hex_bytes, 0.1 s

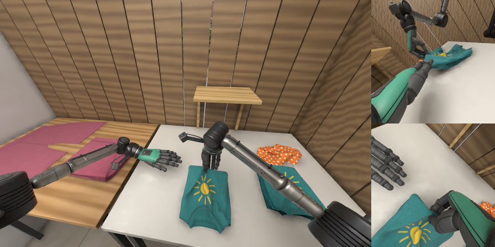R 78 444 334, -5 95 -31, 14 31 94, 0, tips 16 45 122, 21 58 126, 4 53 126, -13 48 122, -28 50 109. L -117 510 380, 46 89 -8, -88 46 13, 30, tips 55 -104 75, 27 -144 97, 4 -153 102, -18 -144 97, -40 -123 85. Base. Camera 1343, -1 54 84, 100 1 0

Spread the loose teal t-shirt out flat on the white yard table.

8027F87ED7F2801800FFF800800800800800800800800800800800800800800800800800800800800800AF8800800800800800800800800800800800800800800800800800800
